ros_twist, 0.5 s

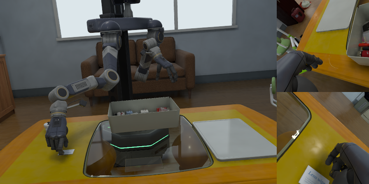R 357 -754 461, 0 0 -100, 75 -66 0, 31, tips 16 15 107, 16 78 108, 6 44 74, -10 40 66, -21 39 60. L 356 -65 619, 0 0 -100, -100 0 0, 96, tips 15 12 123, 21 -106 124, 4 -106 125, -13 -107 122, -28 -104 102. Camera 1163 -1140 905, -67 70 -25, 73 68 -7

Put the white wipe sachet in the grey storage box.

right_twist: {linear: {x: -0.011, y: 0.007, z: -0.043}, angular: {x: 0.00, y: 0.00, z: 0.03}}
right_gripper: {position: 0.031}
right_thumb: {thumb_x: 0.000, thumb_y: 0.000, thumb_z: 0.000}
right_index: {index_x: 0.000, index_y: 0.000, index_z: 0.000}
right_middle: {middle_x: 0.000, middle_y: 0.000, middle_z: 0.000}
right_ring: {ring_x: 0.000, ring_y: 0.000, ring_z: 0.000}
right_little: {little_x: 0.000, little_y: 0.000, little_z: 0.000}
left_twist: {linear: {x: 0.000, y: 0.001, z: 0.000}, angular: {x: 0.00, y: 0.00, z: 0.00}}
left_gripper: {position: 0.096}
left_thumb: {thumb_x: 0.000, thumb_y: 0.000, thumb_z: 0.000}
left_index: {index_x: 0.000, index_y: 0.000, index_z: 0.000}
left_middle: {middle_x: 0.000, middle_y: 0.000, middle_z: 0.000}
left_ring: {ring_x: 0.000, ring_y: 0.000, ring_z: 0.000}
left_little: {little_x: 0.000, little_y: 0.000, little_z: 0.000}
